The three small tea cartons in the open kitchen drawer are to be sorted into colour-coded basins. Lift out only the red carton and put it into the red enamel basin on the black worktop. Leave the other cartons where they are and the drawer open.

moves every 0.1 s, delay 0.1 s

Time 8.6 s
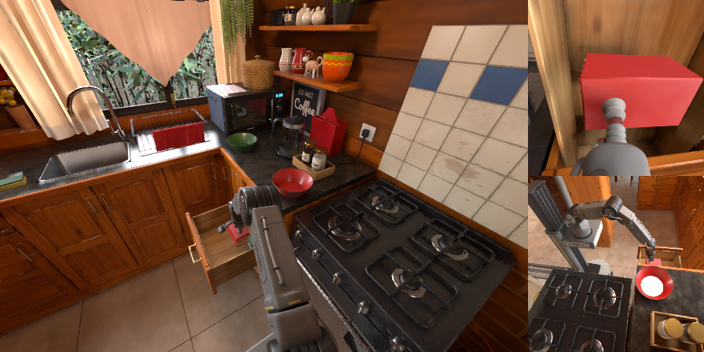C536 R470709416494598517423485563000e497602349

R500492500e500490502
Re500496502
R500500500
hold
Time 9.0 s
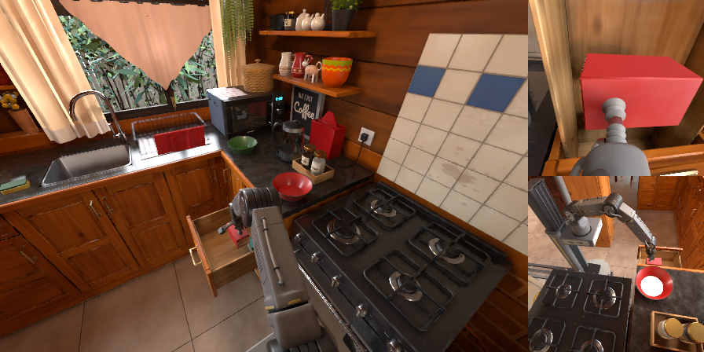C536 R470711416494598516423485563000e497602350

hold
hold
R500492500
R500482500
R500473500
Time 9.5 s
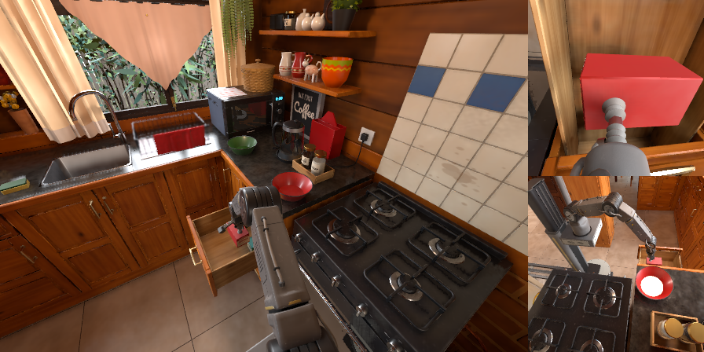C536 R470709416494598517423485563000e498601349

R500466500
R501459500
R501453501
R502450501500502500500
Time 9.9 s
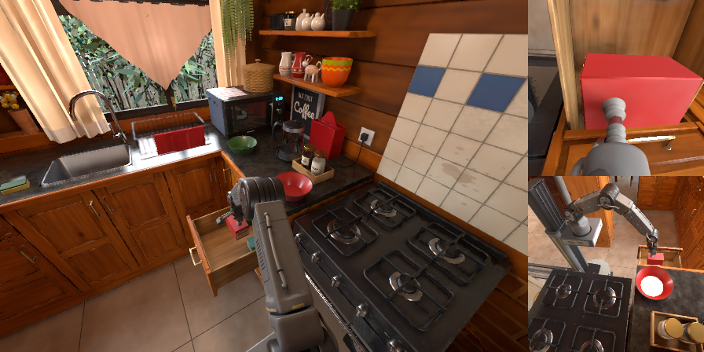C536 R470693416494598517423485563000e499591345

R503450501500505500500
R505449502499507500500
R507450503499507500500
R510451504500508500500
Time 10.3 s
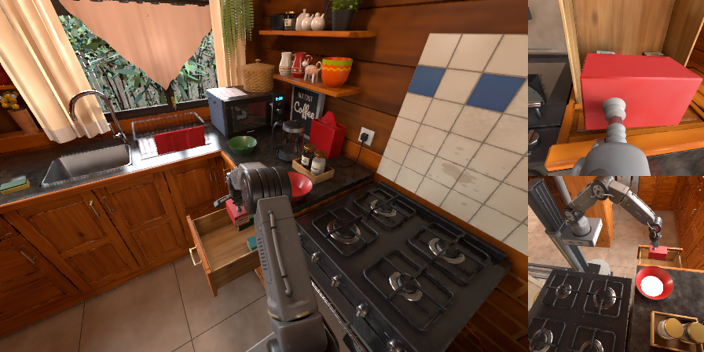C536 R472670417496599516428485568000e501579339

R512451505500508500500
R516453506500508500500
R521455508500509500500
R527459510500509500500
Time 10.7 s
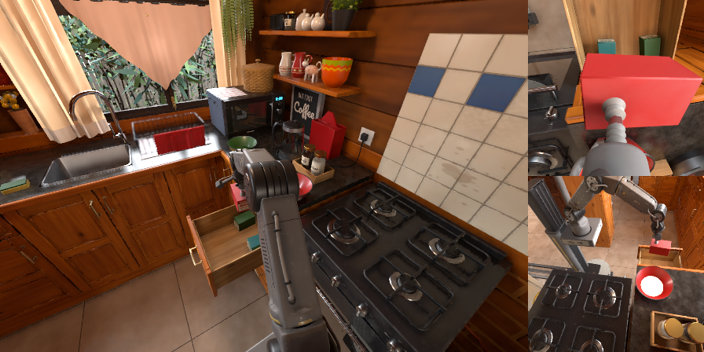C536 R478649419497599517438485577000e503571333

R531463512500508500500
R536470515500508500500
R540475517500508500500
R543483518500508500500e517509510
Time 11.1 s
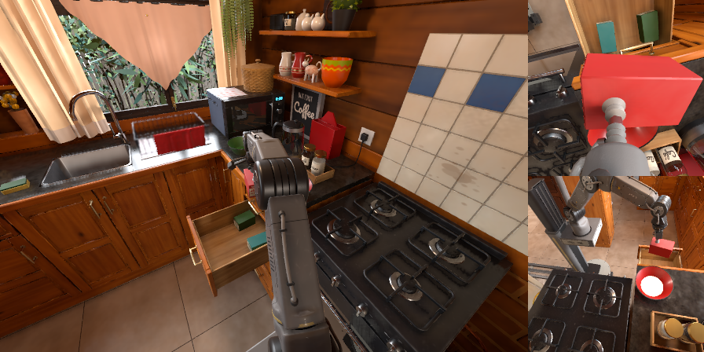C536 R493634425499599517448485584000e508569332

R545489519500508500500e518512513
R546496520500508500500e517516515
R545501519500508500500
R544506518500507499500
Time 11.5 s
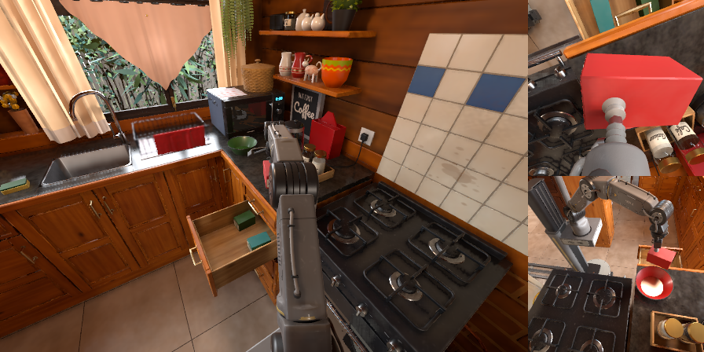C536 R510630433501599516457486589000e515575338

R541509517501505499500
R533510515501503500500
R527510512
R520509508
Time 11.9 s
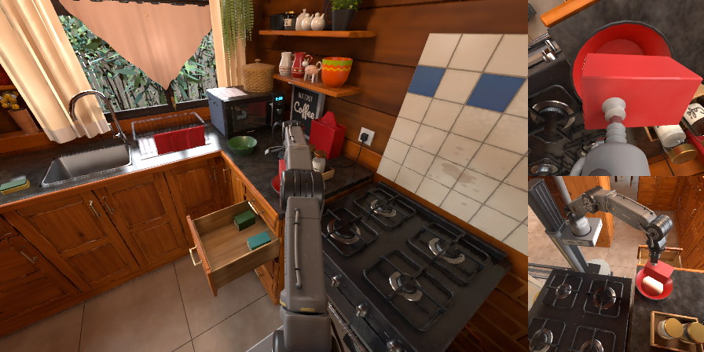C536 R529634441503599516465486593000e522585345

R514507506
R507504503
hold
R500499500
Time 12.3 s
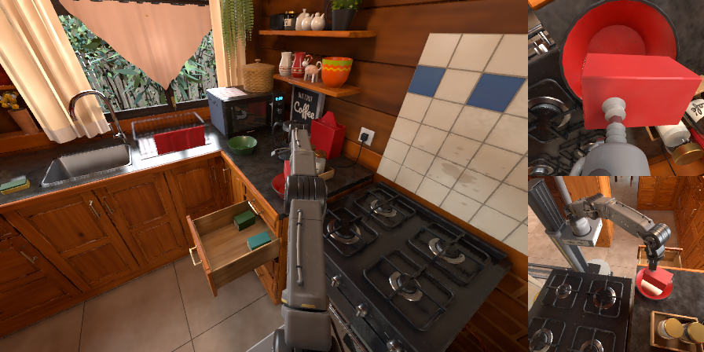C536 R534637443503599516465486592000e525591347

hold
hold
R500508500
R500517500499500500500
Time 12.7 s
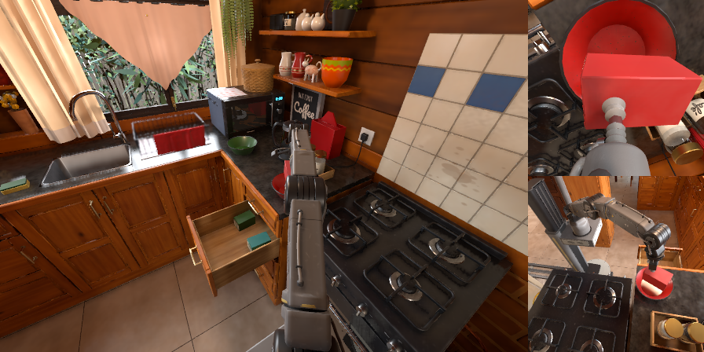C536 R534637443503599516465486592000e525591348

R500521501498500500500
R499521501
R499519500499499500500
R500516500
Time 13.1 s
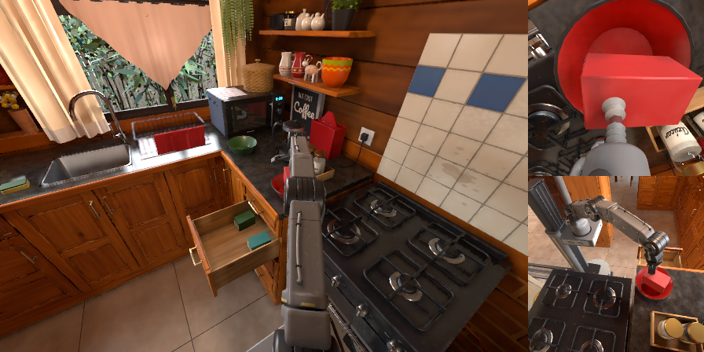C536 R534646443503599514465488593000e525594349

R501514500499500500500
R500512500
R500508500
R500506500
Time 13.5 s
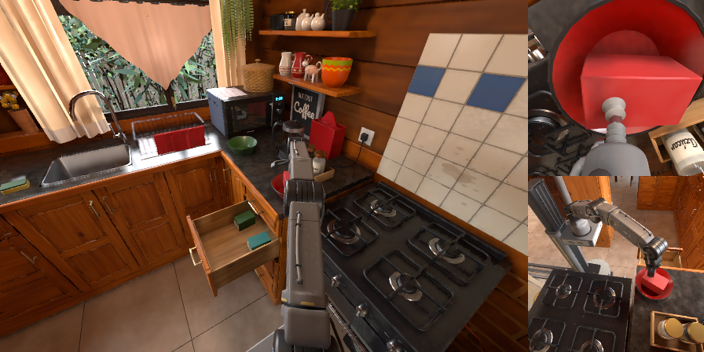C536 R534652443503599513464489593000e525596350

hold
hold
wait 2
R500501500500500500530
hold
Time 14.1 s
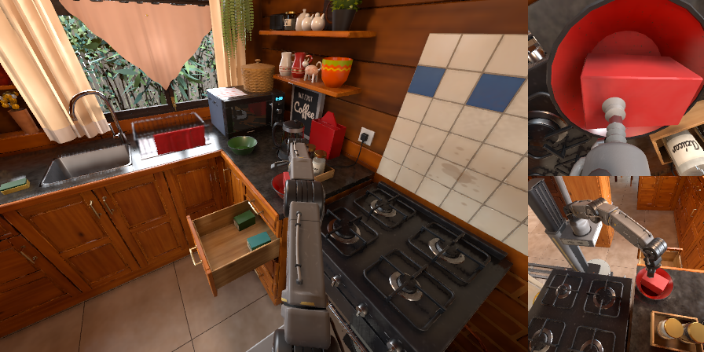C536 R534653443503599513464489593000e525596350

hold
hold
hold
hold
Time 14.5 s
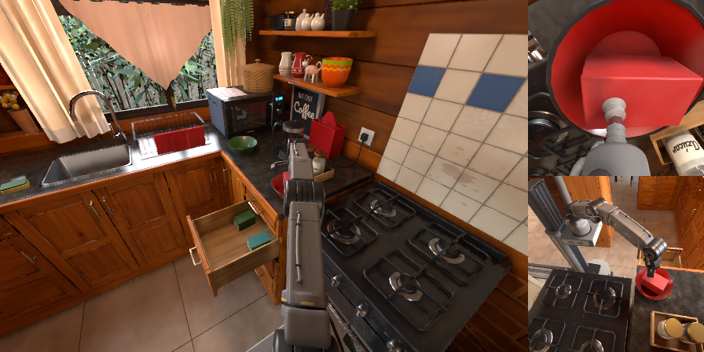C536 R534653443503599513464489593040e525596350

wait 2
R500498500
R500494499
R499486498
R498478495
R495472490
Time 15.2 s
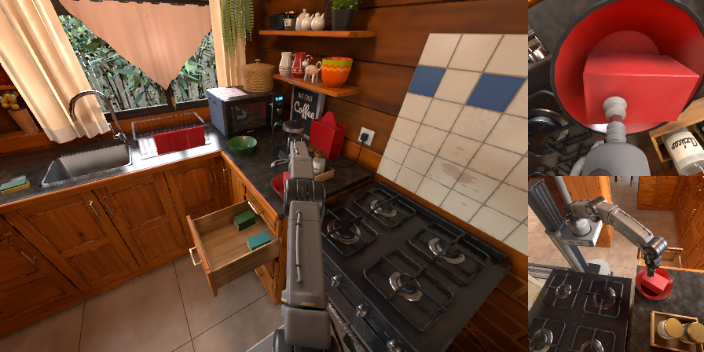C536 R534650442503599513464489593040e525594349

R491466484
R488465480
R487470478
R488476481
